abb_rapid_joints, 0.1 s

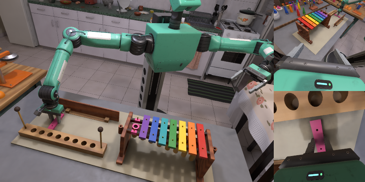R joints 72 104 -103 84 -81 60 4, 290 -787 24, 0 0 -100, -45 -89 0, 31. L joints 100 64 -89 109 136 -58 -49, 544 186 358, 6 -81 -59, -100 -7 0, 110. Torso joints 616. Base. Camera 1070 -603 811, -75 29 -60, 29 95 10
T_ROB_R: MoveAbsJ [71.8,103.7,-103.0,83.8,-81.4,59.7,4.0], vmax, fine, tool0;
T_ROB_R: g_MoveTo 31.2;
T_ROB_L: MoveAbsJ [99.7,64.4,-89.0,109.3,135.6,-57.9,-49.3], vmax, fine, tool0;
T_ROB_L: g_MoveTo 110.0;
Set_torso [615.7];
Set_base [0.0,0.0,0.0];

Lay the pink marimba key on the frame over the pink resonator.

T_ROB_R: MoveAbsJ [71.9,104.5,-101.5,84.5,-81.9,61.3,4.2], vmax, fine, tool0;
T_ROB_R: g_MoveTo 24.2;
Set_base [0.0,0.1,0.0];
